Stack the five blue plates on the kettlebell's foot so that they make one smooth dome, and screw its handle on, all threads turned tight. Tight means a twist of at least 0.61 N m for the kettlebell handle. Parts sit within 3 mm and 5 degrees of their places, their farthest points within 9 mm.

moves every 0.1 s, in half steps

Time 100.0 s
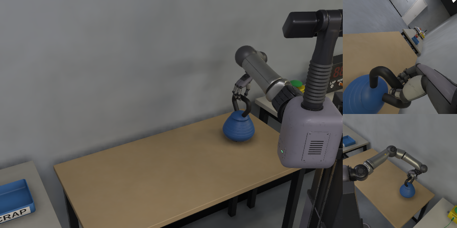C530 R587722664500600500414500450018t512524604i517554605m503554605r490554602e577650617

R496494498500560502500
R496494498502580500500
R496494500502594500500t503528489r500494498
R498494500500598500500
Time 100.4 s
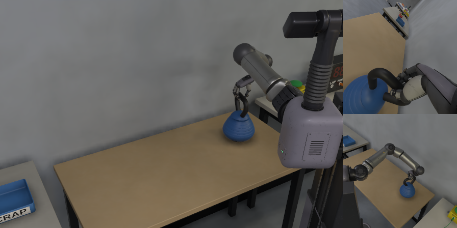C530 R587722664500600500400500491018t510523604i517553605m504554605r490556603e575646614

R498494500500600500500
R498494500500600500500
R500494500500602500500i500488496e466468459
R500494500500598500500
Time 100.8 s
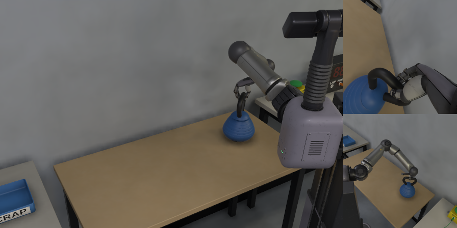C530 R587722665500600500412500547018t510523604i517553605m504554605r490556602e569642608

R500492500500584500500
R500492498502566500500t504528489
R502494498502540500500
hold
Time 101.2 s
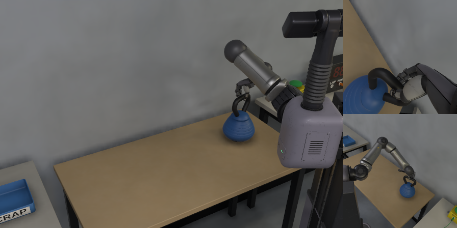C530 R587722665500600500434499575018t511523604i517553605m504554605r490556602e564638602

R502494498500506500500
Rt504527489
hold
hold
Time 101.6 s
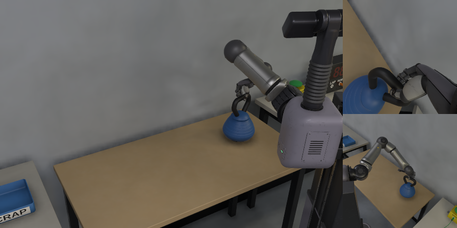C530 R587722665500600500435500576018t511523604i517553605m504554605r490555602e564638602

R500496498t502514496i500494498m500496499r500497499
Rt499500500i500499500m500499500r500500501
R500494498t500499500i500501500m500502500r500502500
Rt500498500i500503500m500503500r500503500
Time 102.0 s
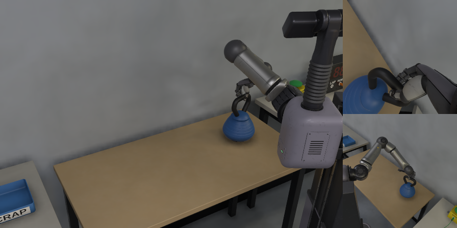C530 R587722665500600500435500576022t511521605i517555605m504556606r490557603e564638602

R502494496t500497500i500504500m500504500r500504499
R500494496t500493500i500508500m500507500r500507500
R501494494506502505500t501486500i500515500m500514500r500511500
R501494494513504509500t501480500i500521500m500521500r500517501
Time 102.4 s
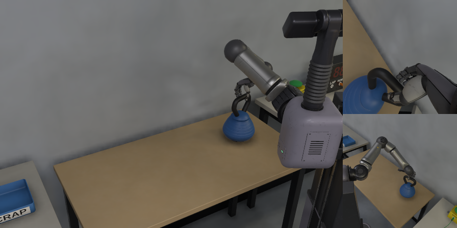C530 R587721665499600502435498576044t512511605i517567606m504567606r490567603e564638602

R503492490517504514500t501481500i500518500m500519500r500515500
R503492490519504516500t501488499i500512499m500512499r500514499
R503492490519504516500r500508499
R503494490521504516500i500502500
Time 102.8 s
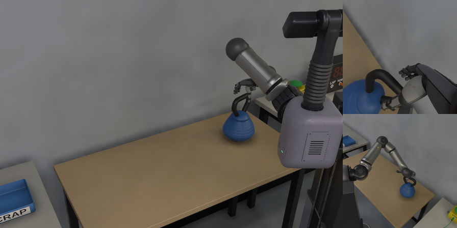C530 R587720664490599512438484577075t513496604i517583605m504583605r490583602e565636602

R501494490521504516500
R503494490521506516500
R503494490521506516500
R503494490519504516500
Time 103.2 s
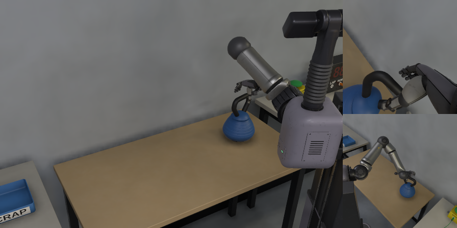C530 R587719663481595525442469576075t513495604i517583605m504583605r490583602e567635603

R501494490519504516500
R501494490519504514500
hold
R501496494508502505500
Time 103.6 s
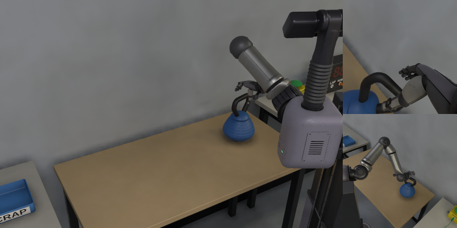C530 R587718662476591534446458573075t513495604i517583605m504583605r490584602e569635605

hold
hold
hold
hold
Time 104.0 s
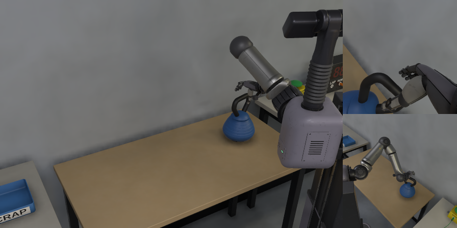C530 R587718662475591534447458573075t513495604i517583605m504583605r490584602e569635605

hold
R498500500
hold
hold
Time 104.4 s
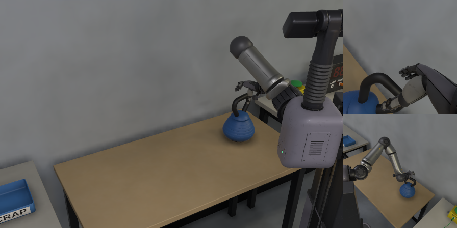C530 R587718662475591534447458573075t513495604i517583605m504583605r490584602e569635605

hold
hold
R487498493
R469498489
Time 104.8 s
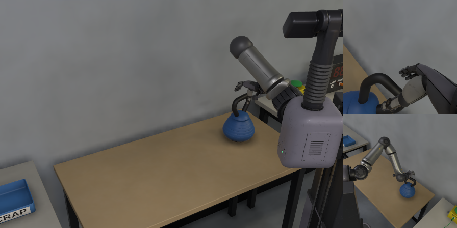C530 R586718662475591534447458573075t513495604i517583605m504583605r490584602e569635605

R444498493
R427498505
R420498541
R429498574
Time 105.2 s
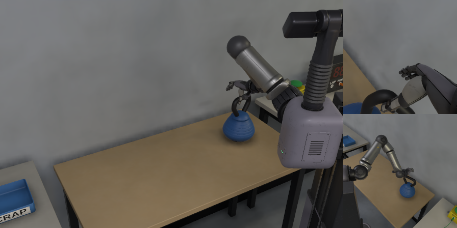C530 R575718665475591534447458573080t512491603i517583605m504583605r490584602e566633600

R464498603
R509500615t500506502
R563500594t499507502
R603500556t497508502
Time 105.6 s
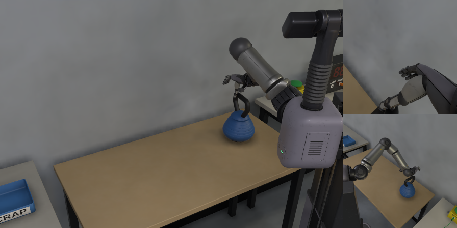C530 R576718682475591534447458573076t516495605i517583605m504583605r490584602e570637607

R617498497t495506501
R610498444t494503500
R570500402t494499499
R522502379t495496499
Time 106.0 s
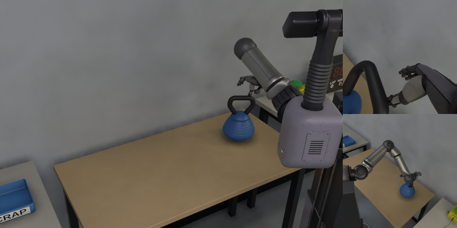C530 R592718674475591534447458573068t510503606i517583605m504583605r490584602e575639611

R462500388t498493499
R416500414t501492499
R389498465t504492499
R384500515t506494499
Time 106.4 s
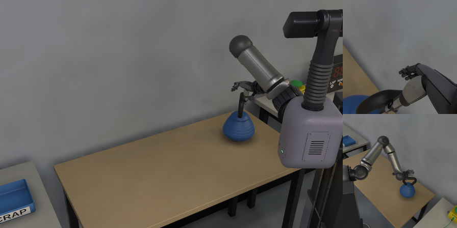C530 R580718662475591535447458573077t506494604i517583605m504583605r490584602e568634603

R411500570t507497500
R450500604t508501501
R507498613t507505501
R559498600t503508502
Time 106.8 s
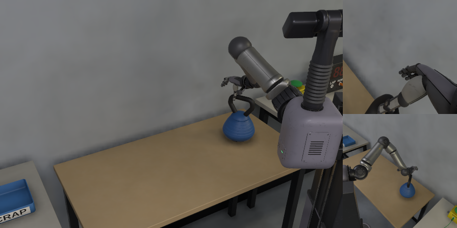C530 R573719678475591534446458573081t518490603i517583605m504583605r490584602e568636604

R599498556t500509502
R618498507t496507502
R607500450t493504501
R579502407t492501500
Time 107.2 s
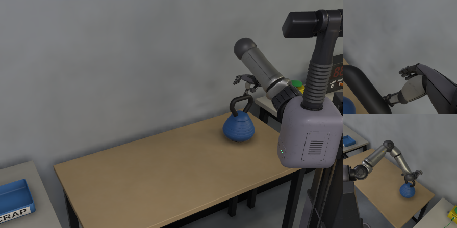C530 R590718679475591534447458573069t517502606i517583605m504583605r490584602e575639612

R525502384t492497499
R473500383t495494498
R420500414t498493498
R390500455t502493499
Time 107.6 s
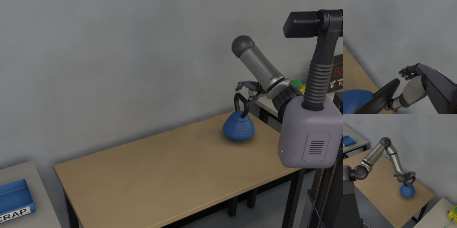C530 R586719663475590535447457573073t506498604i517583605m504583605r490584602e571635606

R386498513t504494500
R404498563t507497500
R450498602t508501501
R499500616t507505502
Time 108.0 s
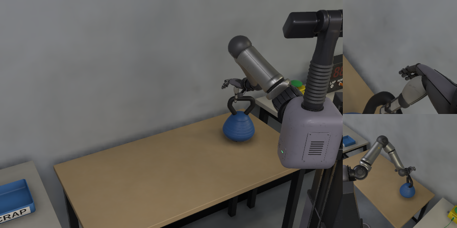C530 R572719672475591534446458573081t514488603i517583605m504583605r490584602e567634602

R555500600t504507502
R596500565t500509502
R616498507t496508502
R613498456t494505501
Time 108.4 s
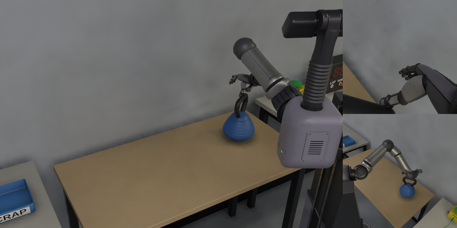C530 R585719682475591534447458573071t519499605i517583605m504583605r490584602e574639611

R579500409t493501500
R533502383t493497499
R473502383t495495499
R425500404t498493499
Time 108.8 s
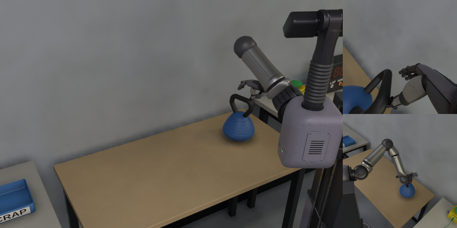C530 R590719666475590535447457573070t507501605i517583605m504583605r490584602e574637609

R392498456t502493499
R385498507t504494499
R406500561t506496500
R440500599t507500500
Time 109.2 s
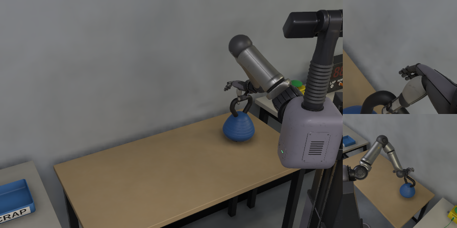C530 R573719667475591534446458573081t510488603i517583605m504583605r490584602e567633602

R497500614t507504501
R548498605t504508502
R594498565t501508502
R617498517t497508502
